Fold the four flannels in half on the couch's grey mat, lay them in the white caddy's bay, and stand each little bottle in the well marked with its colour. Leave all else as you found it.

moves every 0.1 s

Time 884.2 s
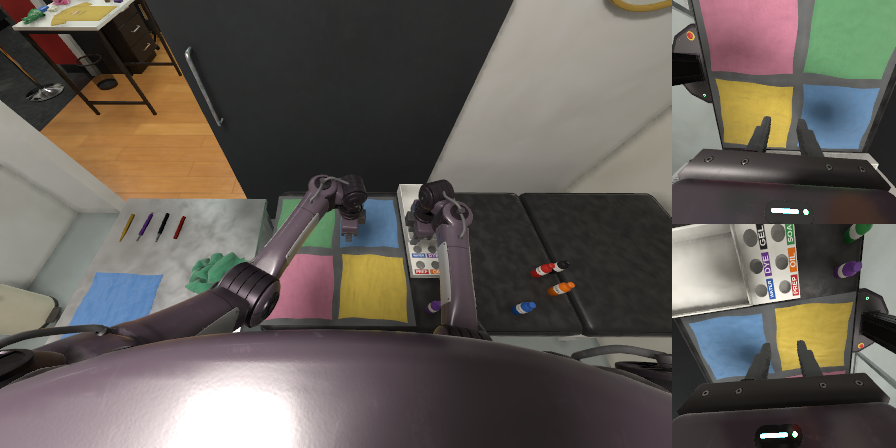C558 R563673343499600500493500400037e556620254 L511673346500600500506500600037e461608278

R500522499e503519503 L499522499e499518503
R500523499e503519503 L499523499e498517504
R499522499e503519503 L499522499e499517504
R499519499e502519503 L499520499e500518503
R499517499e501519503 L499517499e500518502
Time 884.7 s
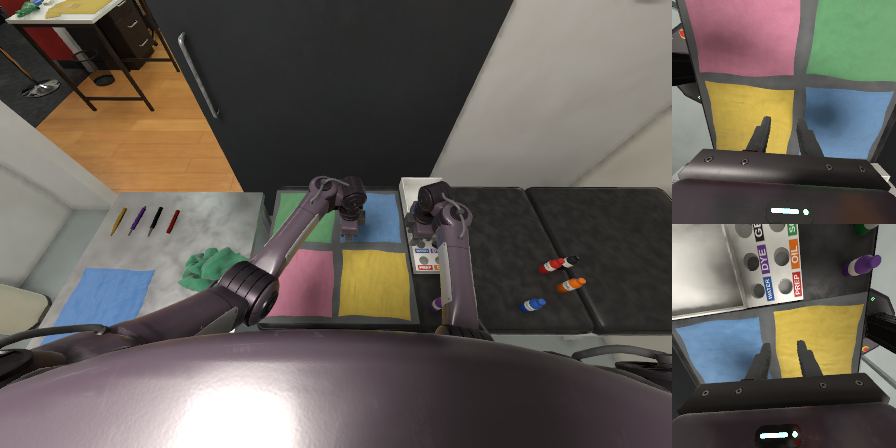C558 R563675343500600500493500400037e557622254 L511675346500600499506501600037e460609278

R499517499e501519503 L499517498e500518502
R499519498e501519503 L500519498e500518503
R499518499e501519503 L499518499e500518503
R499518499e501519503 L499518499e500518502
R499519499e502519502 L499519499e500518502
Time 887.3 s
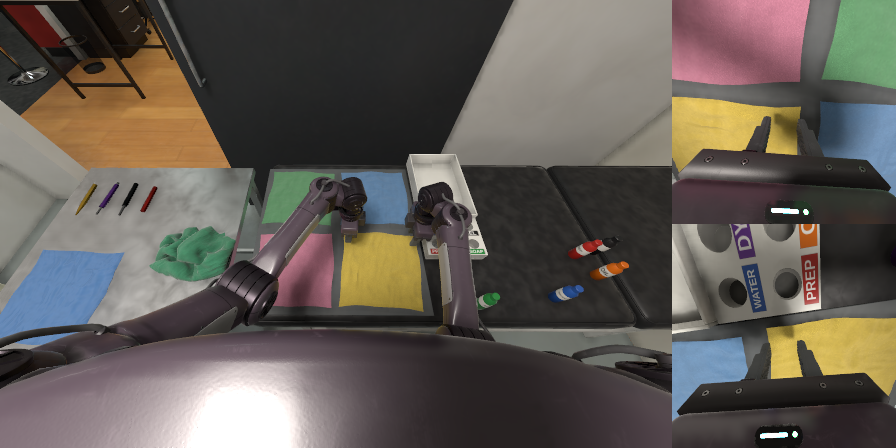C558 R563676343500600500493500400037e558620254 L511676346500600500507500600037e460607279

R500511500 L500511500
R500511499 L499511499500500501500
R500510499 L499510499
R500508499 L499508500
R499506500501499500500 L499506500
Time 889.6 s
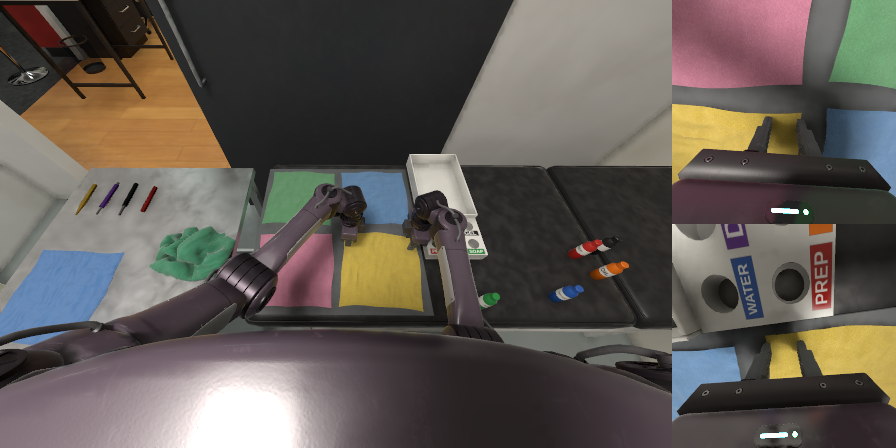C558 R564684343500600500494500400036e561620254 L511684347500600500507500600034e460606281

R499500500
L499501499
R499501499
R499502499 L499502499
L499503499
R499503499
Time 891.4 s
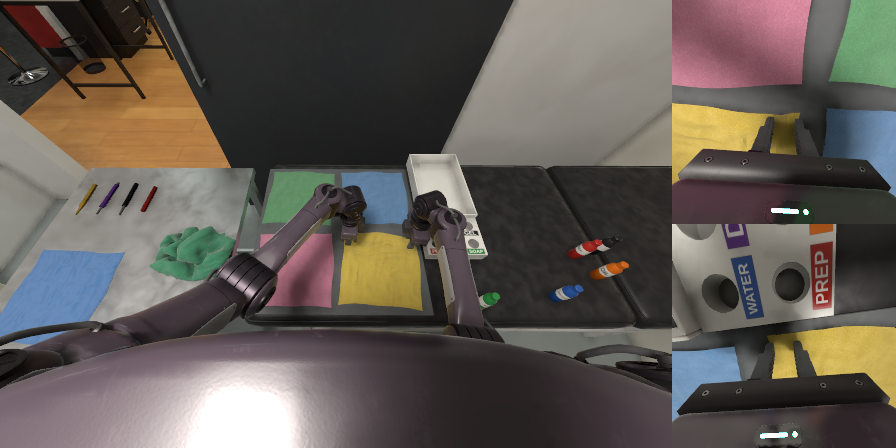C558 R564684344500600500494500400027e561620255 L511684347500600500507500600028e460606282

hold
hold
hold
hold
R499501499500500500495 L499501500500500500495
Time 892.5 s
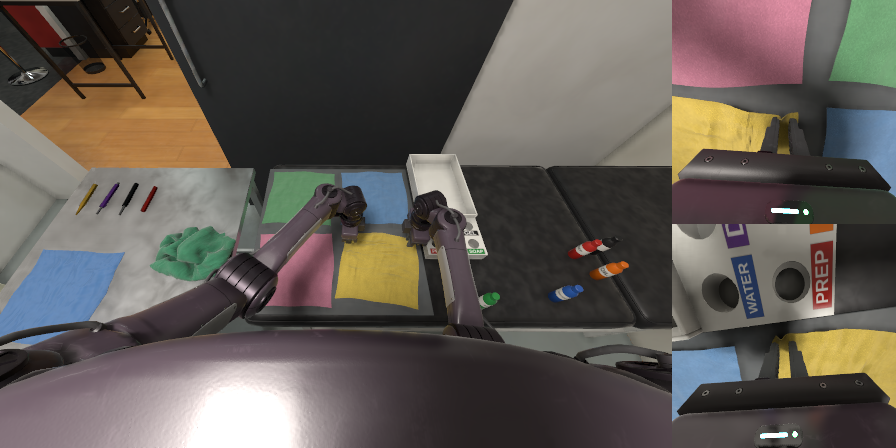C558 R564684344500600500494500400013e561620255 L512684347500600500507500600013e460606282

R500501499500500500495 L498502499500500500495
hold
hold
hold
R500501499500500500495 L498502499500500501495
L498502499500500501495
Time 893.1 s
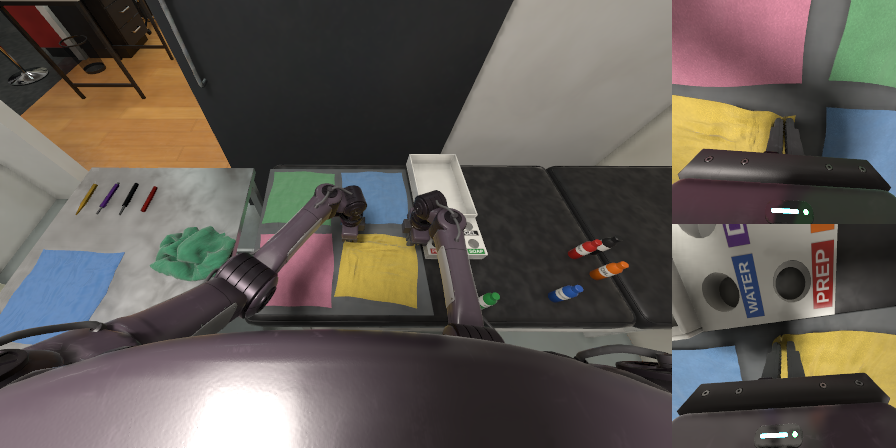C558 R563684344500600501494501400008e561620255 L512684347500600500507500600003e460605282

R501501498
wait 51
R501500498 L498500498
R501498497 L497498497501500500500
R500494495501501499500 L497496496
R500490493 L497492494501500500500
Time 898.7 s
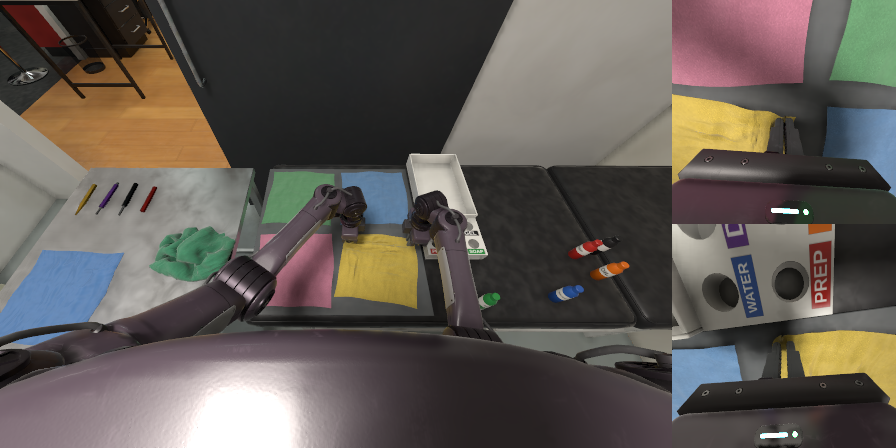C558 R563683343500600501494501400008e560621253 L512683346500600501507499600002e459607280

R500487491502501500500 L497488493502501500500
R499484491503501500500 L496487493503501501500
R499484490503501499500 L496486492503501501500
R499484489503501499500 L496487491503501501500
R499485487503501500500 L496488490503501501500
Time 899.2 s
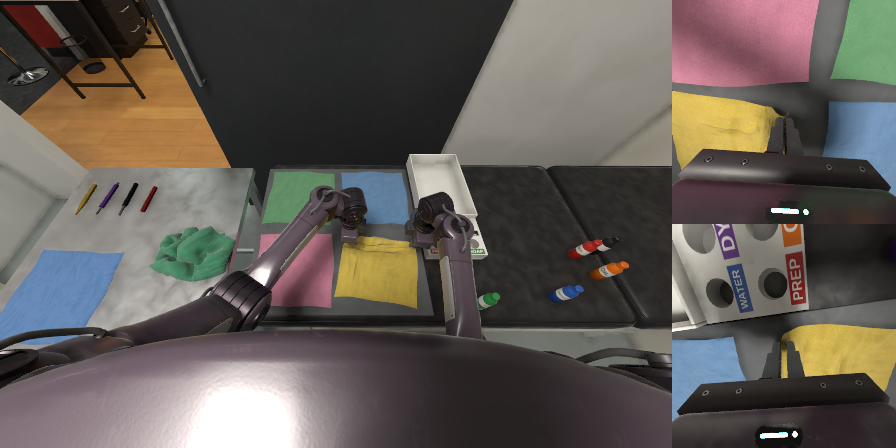C558 R563675338500600507492507401008e557622246 L511677342500600506509494599002e457611274

R499486485503501500500 L496488489504501500500
R499486484503502500500 L497489489504501500500
R498487484503502500500 L496490488503501501500
R498489484504502499500 L496491488504501501500
R499490483504502499500 L496492488504502501500
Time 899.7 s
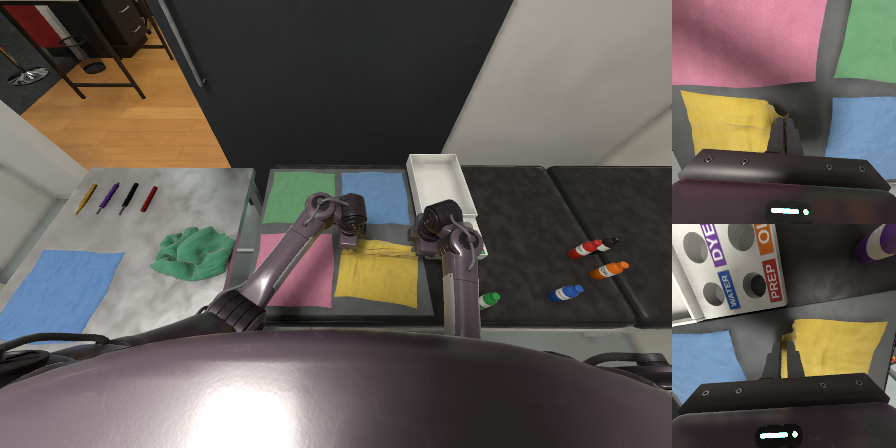C558 R561669330500599513489513401008e554623235 L510671336500599513511487599002e453616267

R499491482504501500500 L496493486504502501500
R498492482504501500500 L496494486505501501500
R498494482504502500500 L496495487505501501500
R498495483504502500500 L495497488504501501500
R499496485504501500500 L496497489503501501500
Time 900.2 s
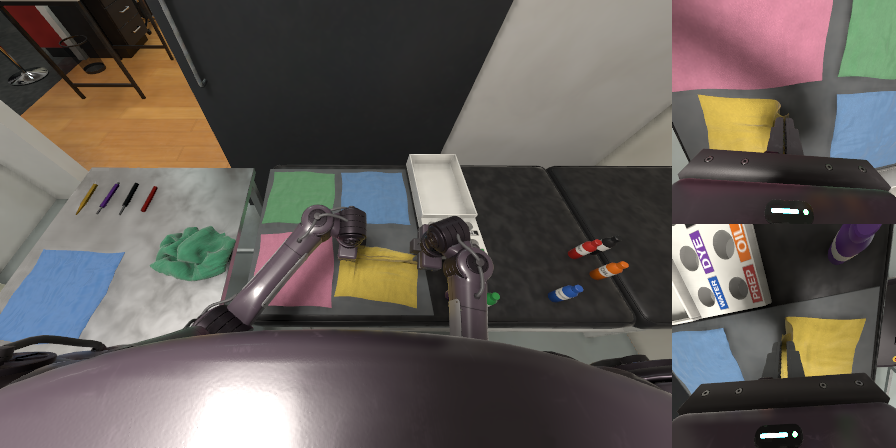C558 R560665321500598521487521403008e552622223 L509669330500598521514479597002e447619261

R499497488503501500500 L497498491503501501500
R500498492502501499500 L497498494
R500498495 L497499496502500500500
R501499497 L498499498501500500500
hold
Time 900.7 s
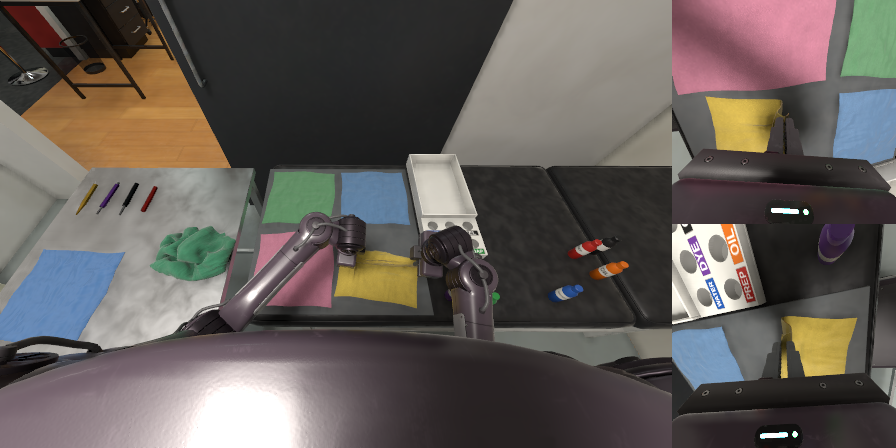C558 R560664318500597524486524404008e554621217 L509668327500597524515476596002e444619259

R501499498
hold
hold
R501500497501500500500 L498500499501500501500
R501501496 L498501498502500501500
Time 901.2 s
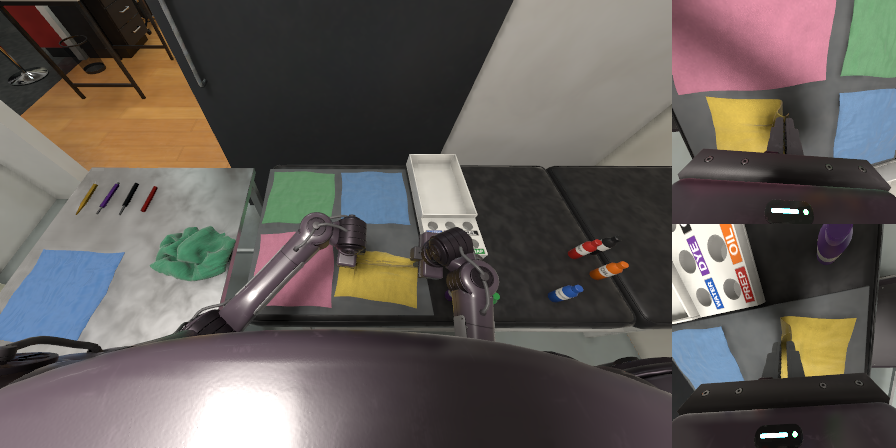C558 R560664317500597525486525404008e553621216 L509668326500597525515476596002e444619259

R500502495502501499500 L497501497503500500500
R500503494504501499500 L497502497504500500500
R501505491506500499500 L497502496506500501500
R500506490506500500500 L497503494507500500500
R498507488507500500500 L498504492507500500500
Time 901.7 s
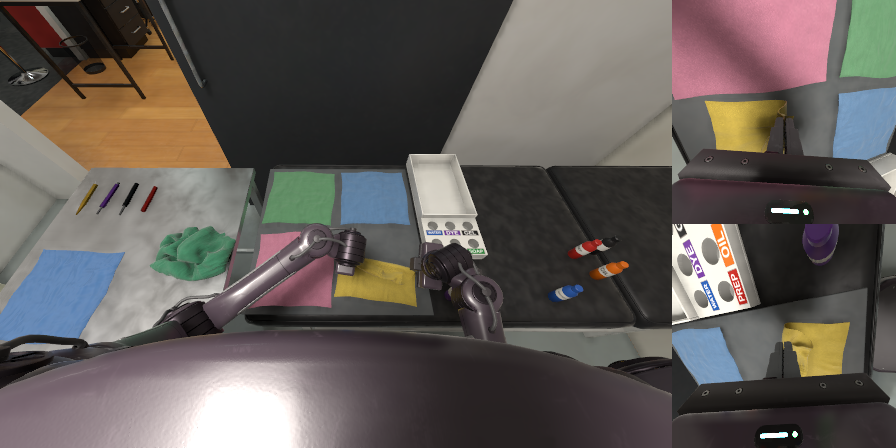C558 R559667314501594533485533407001e563618208 L508670324500594534515466593002e434617263

R498505490506500500500 L499504493506500500500
R499502495503500500500
R499500499
hold
hold
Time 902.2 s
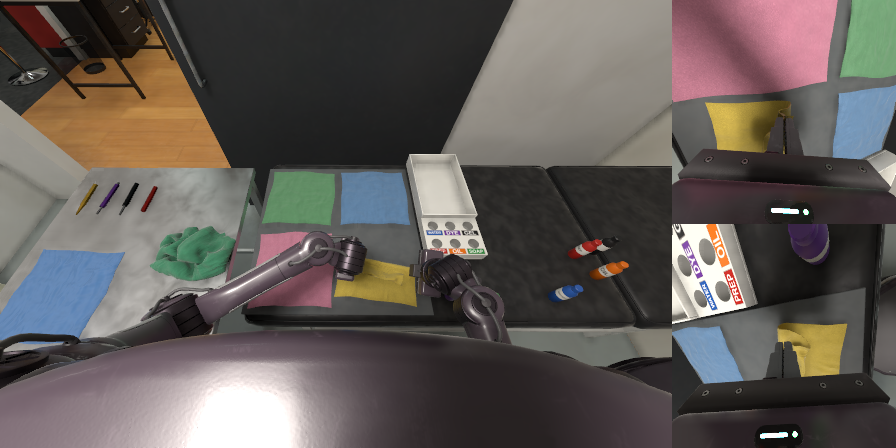C558 R559668312501593537485537408001e572614203 L508671323500593538515463591002e429615267

L499500498501500500500
R500499499499500500507 L499500497502500500500
R500499501497500500500 L499501497503500500500
R499498502496500500510 L499502495504500500500
R499498502495500500500 L499502494505500499500
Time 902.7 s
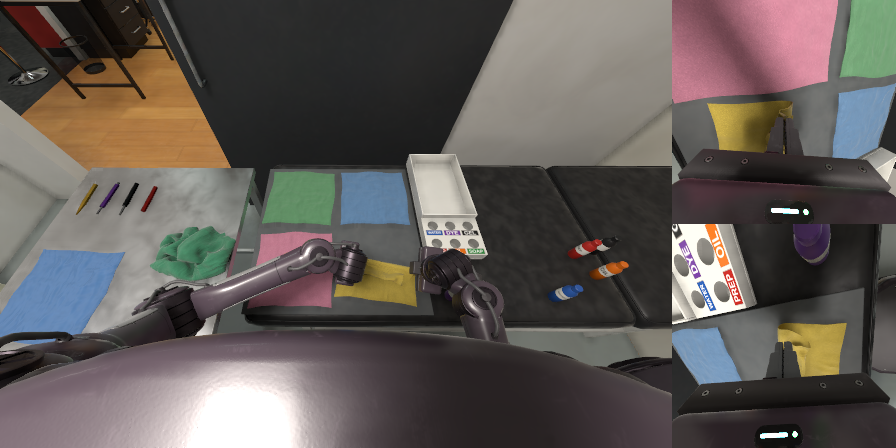C558 R559668312501594534485533407001e567616205 L508672321500591542515459590002e426613270

R500498502494500500517 L498503492506500499500
R500498502493500500500 L498504491507500500500
R500499501492500500506 L498505490507500500500
R500499502492500500500 L498505490507500499500
R500498502492500500507 L498505490507500499500
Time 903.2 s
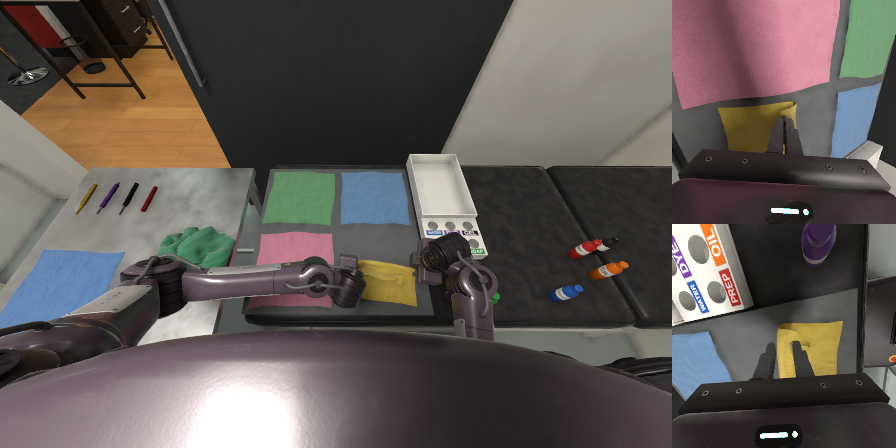C558 R560668314500598519485519403030e554620215 L507674316501584554515446583002e421604280

R499499501492500500500 L498506491507500500500
R499499500492500500505 L498506491506500500500
R500499501493500500500 L498505491506500500500
R500499501493500500503 L498505491506500500500
R500499500494500500500 L498504493505500500500
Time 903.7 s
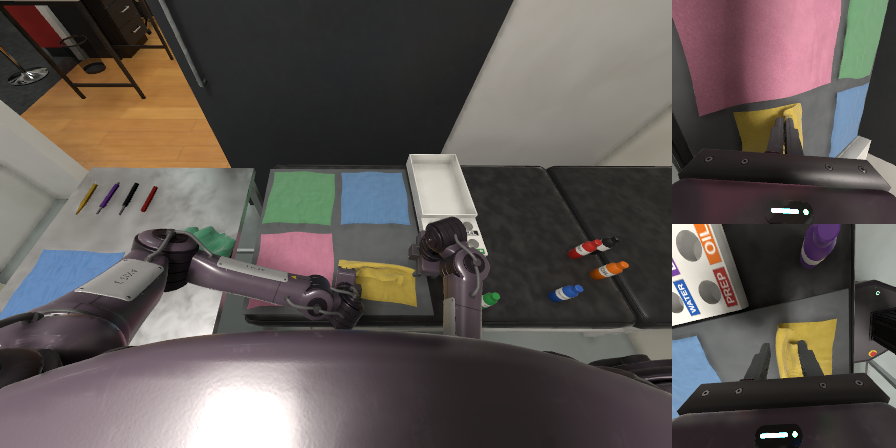C558 R560667315500600506485506401039e548622225 L506678312501577563514437576002e425597290

R500499500495500500500 L499503495504500500500
L499502496503500500500
R500499500498500500500 L499501497
L500500498
hold
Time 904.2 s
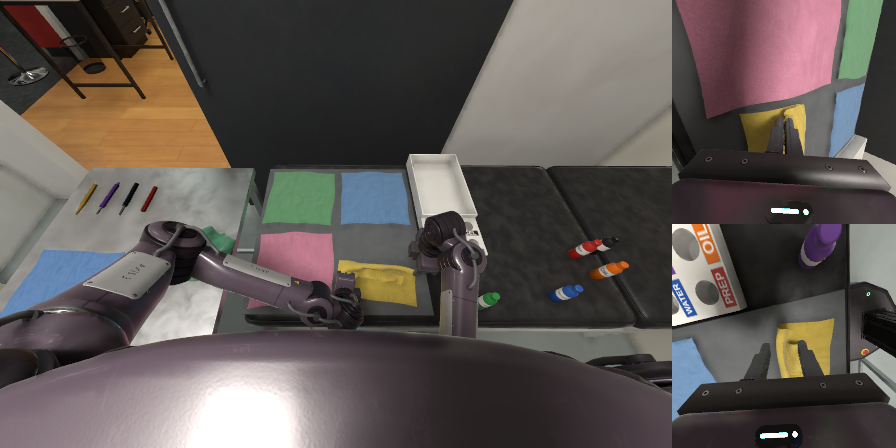C558 R560667315500600500486500401039e547622228 L506679311501575567514434574002e428595293

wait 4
R500500499 L501500499
hold
hold
hold
L499499499501500500504
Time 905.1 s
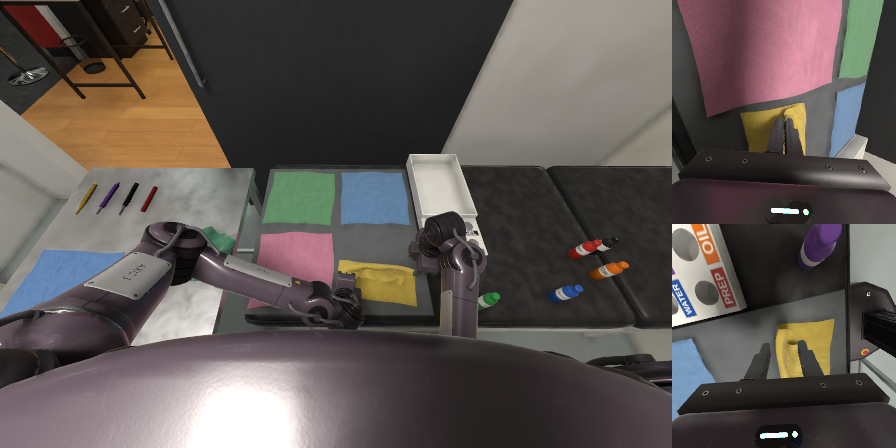C558 R560667315500600500486500401039e547622228 L506679310501574567514434574002e429595293

L499499498501500500507
R500500499500501500500 L500499497500500500500
R500501499500502500500 L500498497499500500516
R499501499 L500497496
R499501499500502499500 L500497495499500500513
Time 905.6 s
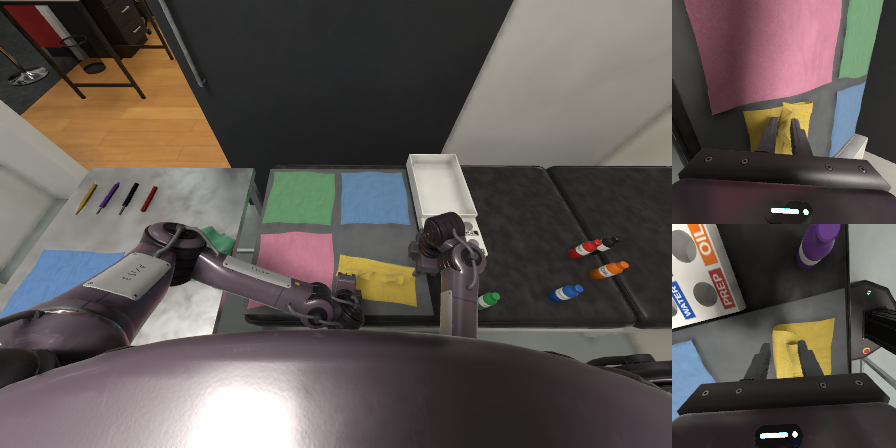C558 R560668315500600500484500401039e547622228 L506678309501575566515434574018e428595292

R500502499 L500495494497500500500
R500502499500502500497 L500492494496500500504
R499502500501502501497 L500491494494500500500
R498502500501502500500 L500490496493500500503
R498502499500502500500 L500490499492500500500
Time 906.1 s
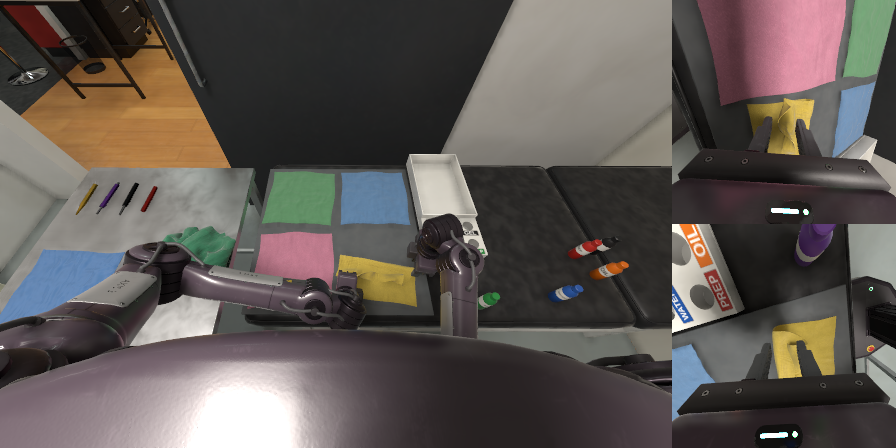C558 R559669315500600500480500402036e549622228 L506674307501581559515442580033e422600285

R499502500 L500492503491500500500
R499501500500501500500 L501495506489500500500
R500501500 L502497508489500500500
R500501499500501500500 L502498511489499500500
R500501500 L502498513488499500503
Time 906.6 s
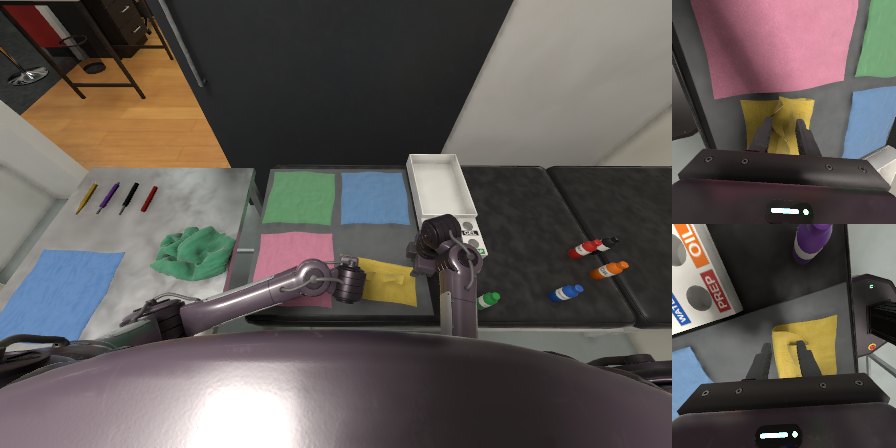C558 R559671315500600500477500403036e550622228 L507672311500592538515462591033e422614264

R499502500500501500500 L501499513488500500500
L501498513488500500500
R500501499 L501498513489499500500
R500501499500501500500 L501499511489499500500
L500499506493500500500
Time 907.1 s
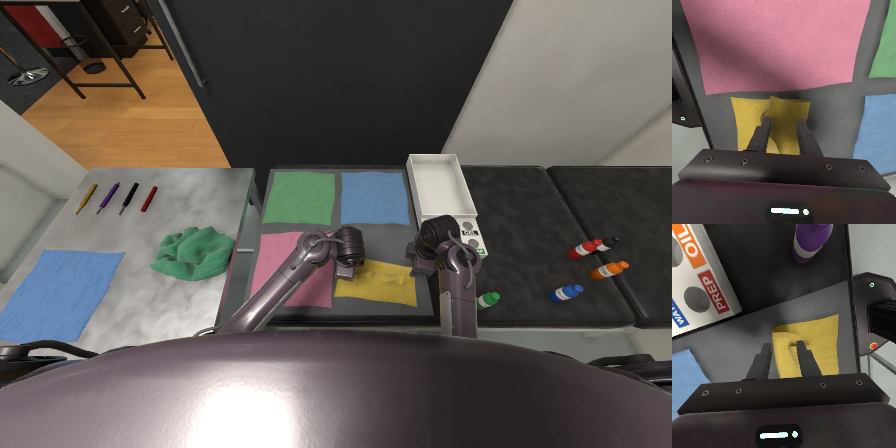C558 R559672316500600500476500403036e550622228 L508672318501599516515484598036e444622250

hold
Le497500498
R498500499 L500498504497499500500
L501498508492500500500
R500501500 L501498509491500501500
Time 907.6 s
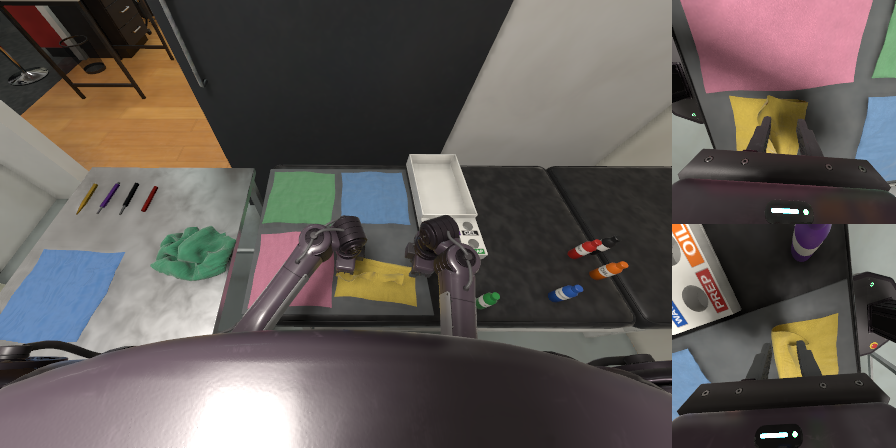C558 R559672316500600500476500403036e550622228 L509671320501600509515491598036e451622249

R500501501500501500500 L501499507493500501500
L501499503496500500500
R499499499 L500499500e502500500
Le497501498
L499499499500500500500
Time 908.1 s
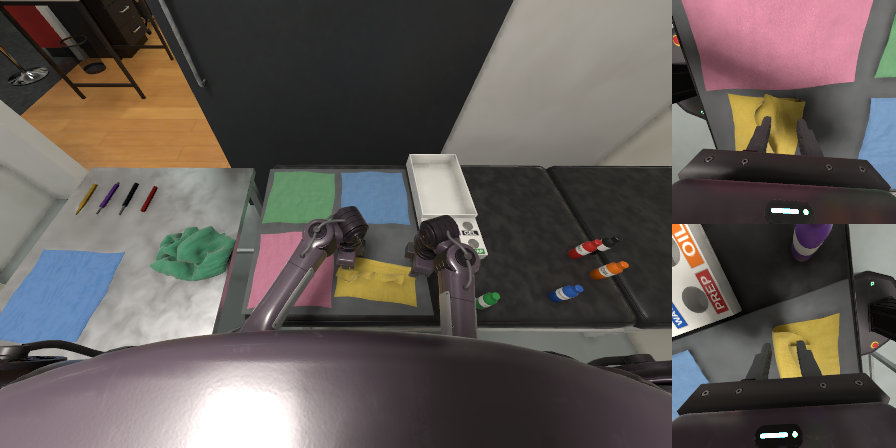C558 R559672316500600500475500403036e550622228 L509671322500600502515498599036e456621250

L500499501498500500500
hold
hold
hold
hold
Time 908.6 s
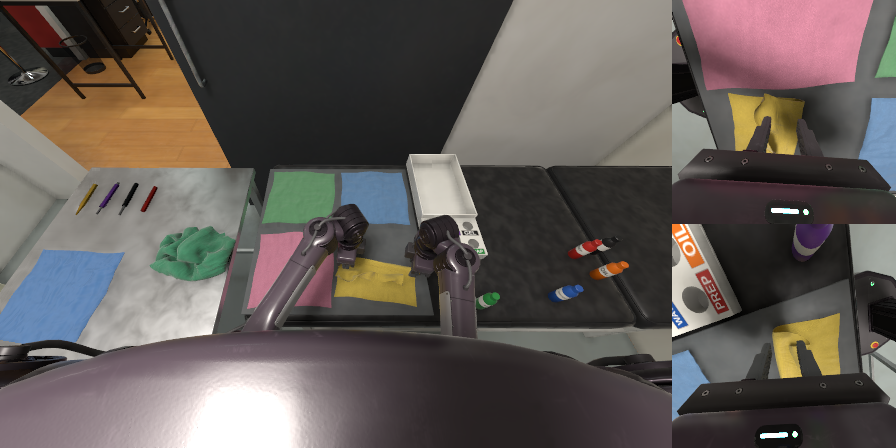C558 R559672316500600500475500403036e550622228 L509671322500600500515500599036e458620251

hold
hold
L498500500
hold
L499499500
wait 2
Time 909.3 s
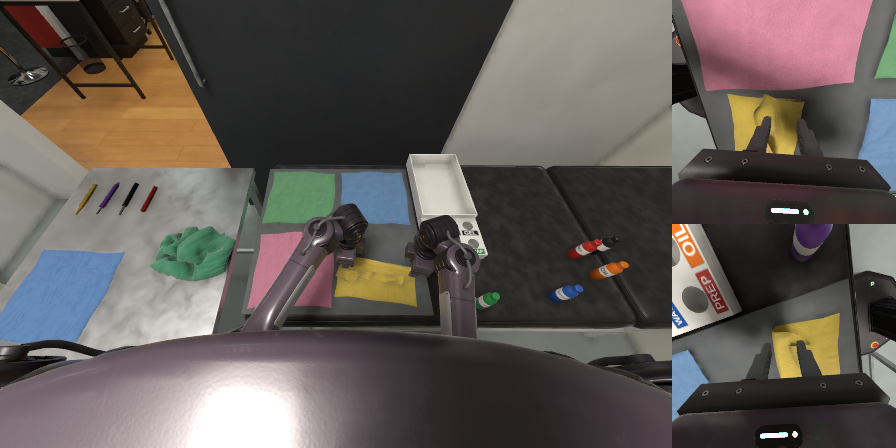C558 R559672316500600500475500403036e550622228 L509671322500600500515500599036e457620251

R499501499 L500501499
R499502499 L500503500
R500504499501499500500 L500505502500501500500
R500507499501498500500 L500507502
R499509499500498500500 L501510503500501500500
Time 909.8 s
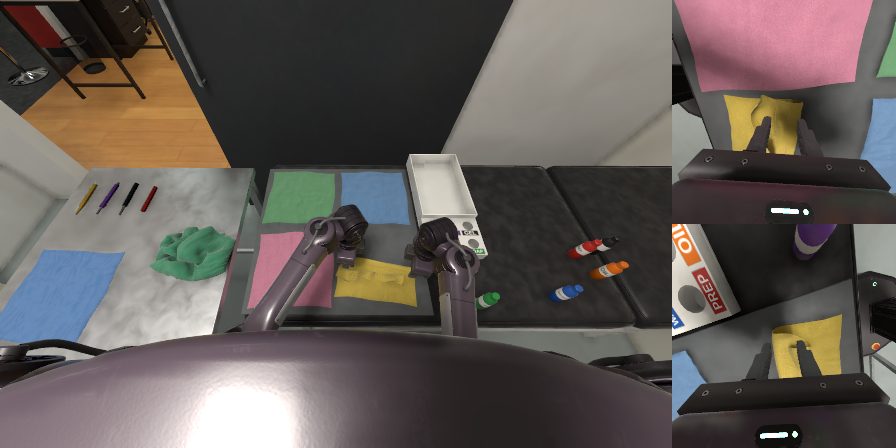C558 R559675316500600500477500403036e551622227 L509674323500600500516500599036e457620252

R499510499500498500500 L502512504500501500500
R499510500500498500500 L501512504500501500500
R499510499500498500500 L501511503
R499508499 L501510501500501499500
R500507499 L500508500
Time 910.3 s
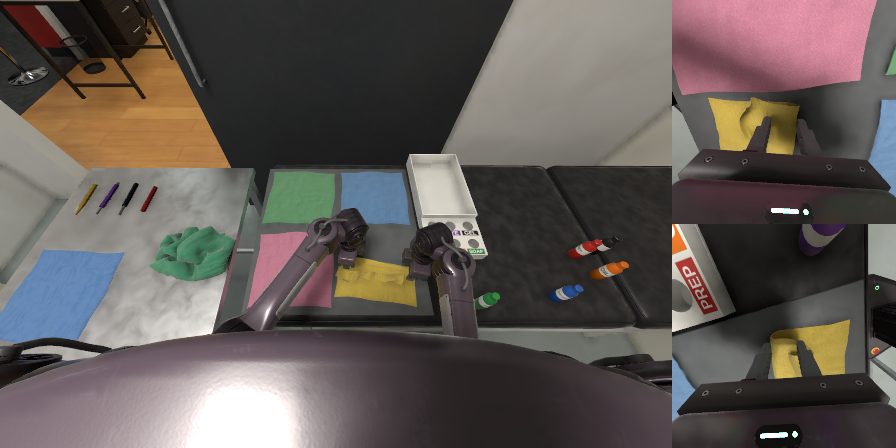C558 R558680316500600500480500402036e554623227 L510680325500600499517501598036e456619256

R500506499 L500506500501501500500
R499505499 L500506500
R499505499 L499505500
R499503500 L499503499
R499501500 L499502499
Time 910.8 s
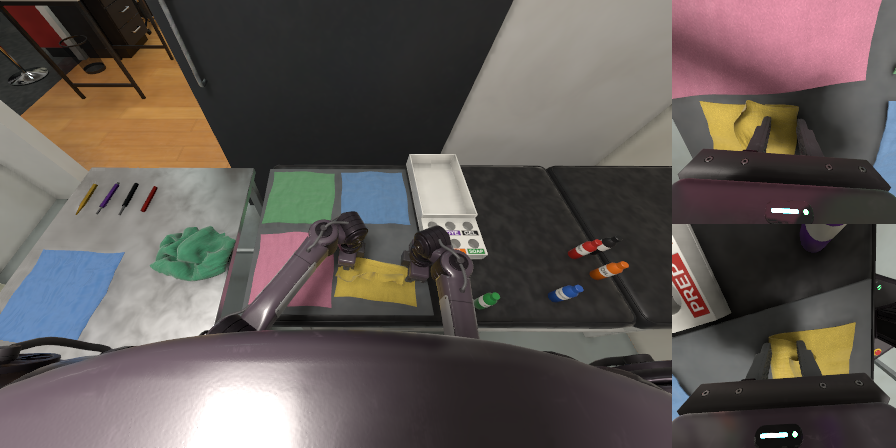C558 R558684316500600500480500402036e556623227 L510684326500600500518500598036e455619257

R500501499500499500497
R500500499500499500508
hold
hold
hold
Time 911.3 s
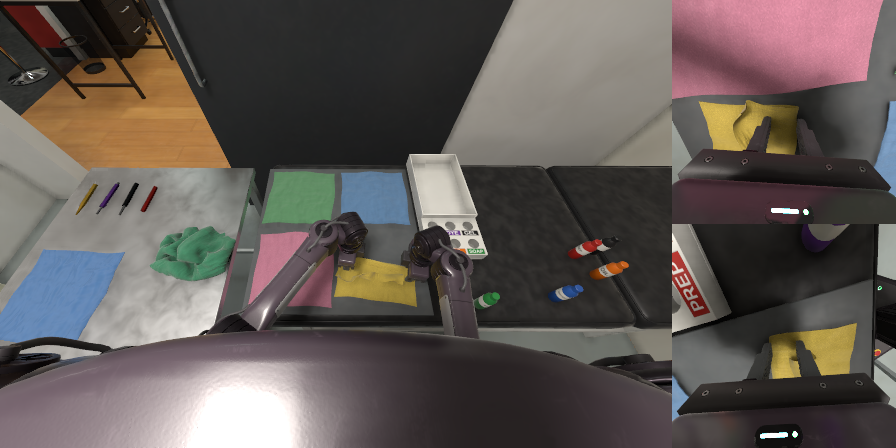C558 R558684316500600500481500402034e556623228 L510684326500600500518500598036e455619257

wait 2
R499501499 L500501499
hold
R499502499 L499502499
R500502499500500499493 L499502499500500500490
R499502499 L499502499500500500490
L499502499500500499490
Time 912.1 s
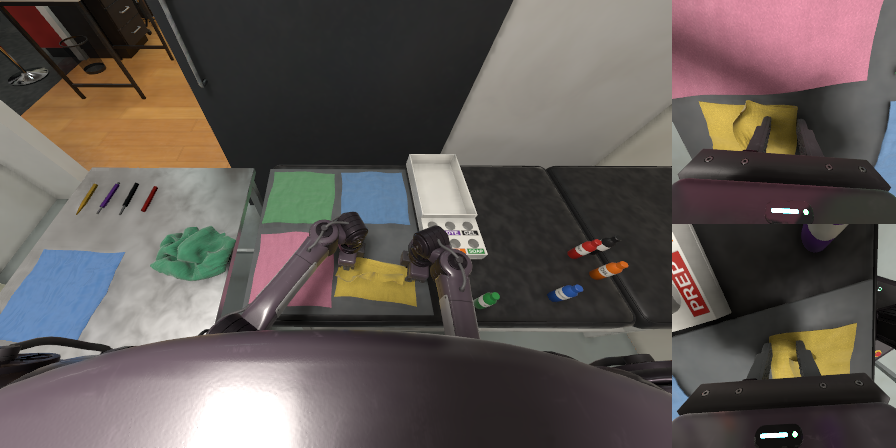C558 R558684316501600500481500402034e557623228 L510684326500600500518500598036e455619258

hold
L499502499500500500500
hold
hold
R500502499500500501492 L500502500501500500493
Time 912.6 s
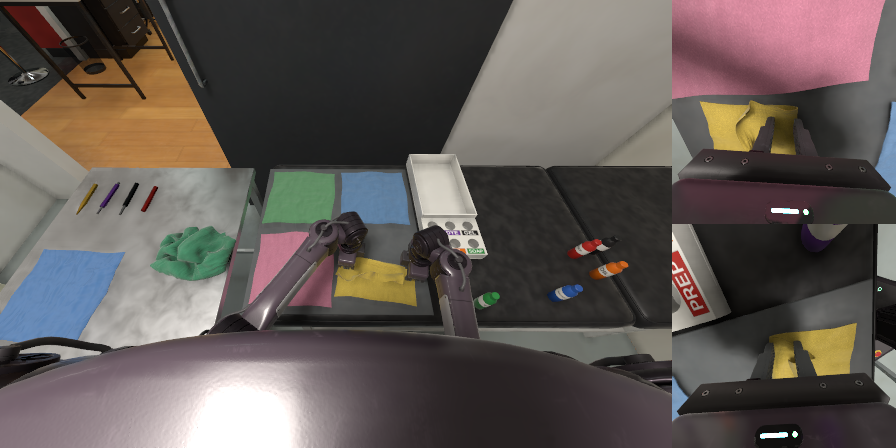C558 R558684316501600500481500402027e557623228 L510684326500600500518501598027e455619258

hold
hold
hold
R499502499500500500493 L499502500500500499492
hold
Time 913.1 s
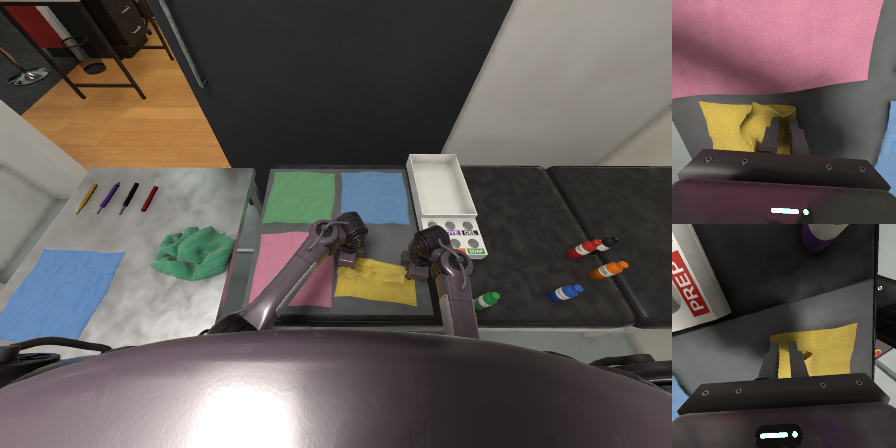C558 R558684316500600500481500402014e556623228 L510684326500600500518500598014e455619258

L499502499500500500500
hold
R500503498500500500493 L499502499500500500494
R500502498500500500493 L499502499500500500494
R500502498499500500495 L499502498500500500495
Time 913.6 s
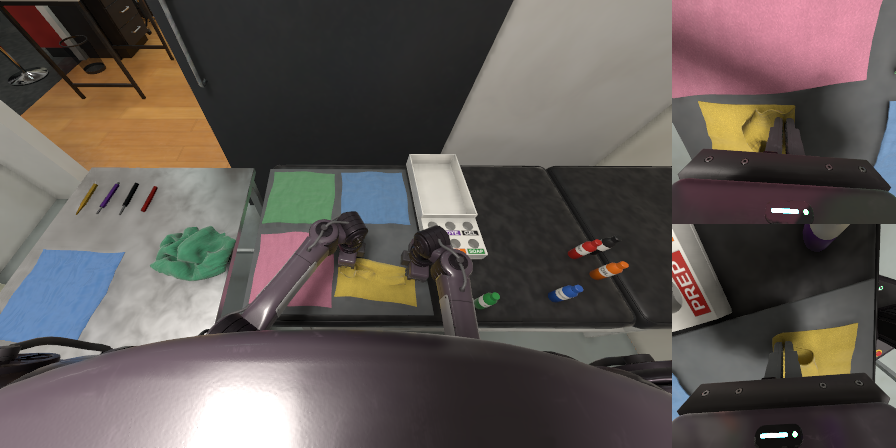C558 R558684316500600500481500402003e556623228 L510684326500600500518500598005e455619258

hold
hold
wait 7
R499502497
R499501497 L499500498
R499498498 L500498498
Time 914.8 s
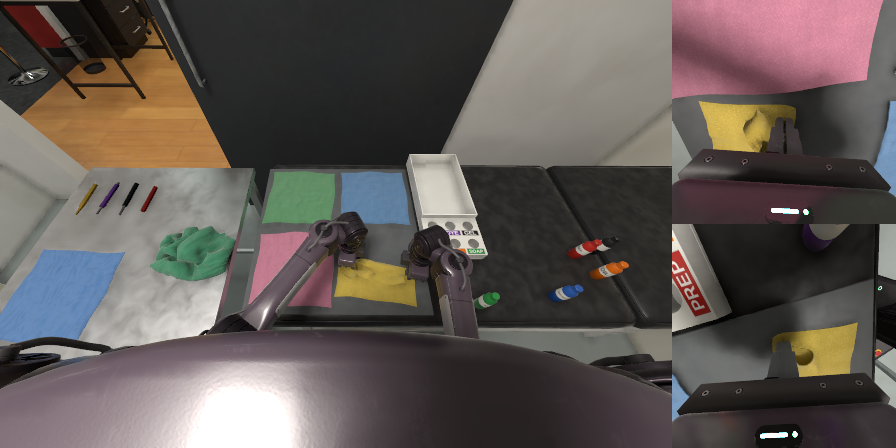C558 R558684316500600500481500402000e556623228 L510684326500600500518500598002e455619257

R499496498 L500496498
R499493498 L500493498
R498491498 L500491498
R498490498 L501490498
R498491499 L501491499
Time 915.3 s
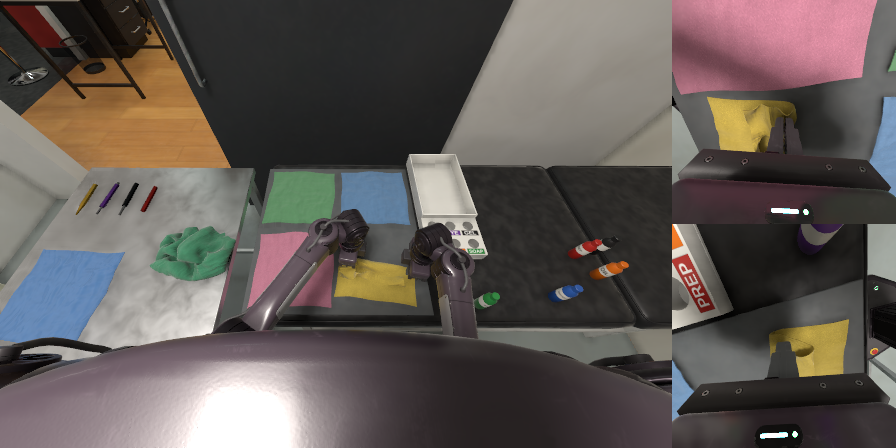C558 R558680315500600500481500402000e554623227 L511680325500600500518500598002e456619256

R498492499 L501492499
R499494499 L501493499
R499496499 L500495499
R499497499 L499497499
hold
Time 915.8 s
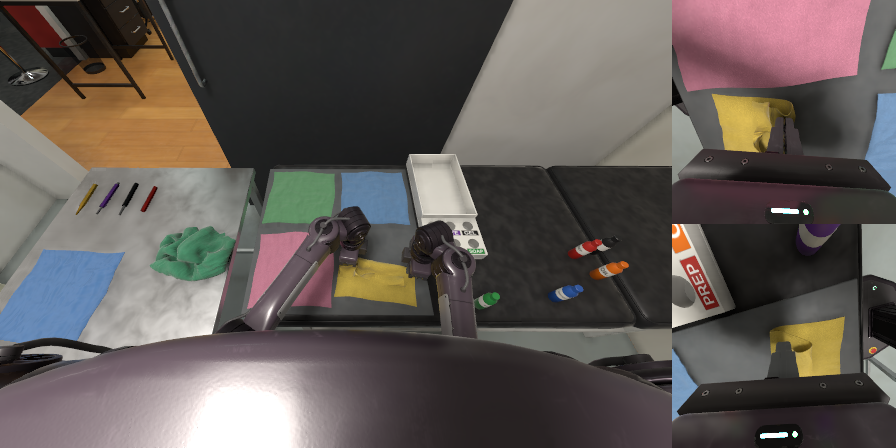C558 R557677315500600500481500402000e553622227 L511677325500600500518500598002e457619255

R499499499
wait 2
R498501501
R496502502
R493504503
R492506504
